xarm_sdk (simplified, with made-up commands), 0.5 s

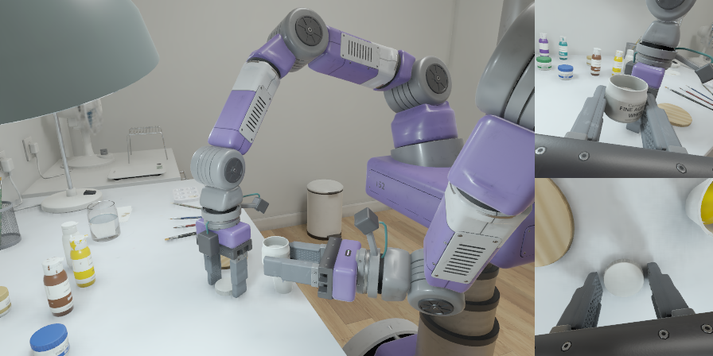R 527 -49 754, 0 0 -100, -55 84 0, 55. L 463 60 851, 80 -60 0, -60 -80 -1, 41. Camera 619 515 1130, -29 -91 -29, -95 31 -3
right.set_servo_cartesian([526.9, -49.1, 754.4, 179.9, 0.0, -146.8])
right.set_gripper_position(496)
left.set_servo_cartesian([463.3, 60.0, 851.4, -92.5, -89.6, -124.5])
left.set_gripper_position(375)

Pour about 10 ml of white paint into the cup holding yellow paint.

right.set_servo_cartesian([525.7, -48.9, 781.8, 179.9, 0.0, -152.8])
right.set_gripper_position(532)
left.set_servo_cartesian([463.3, 59.7, 851.5, -90.0, -89.6, -127.0])
left.set_gripper_position(287)
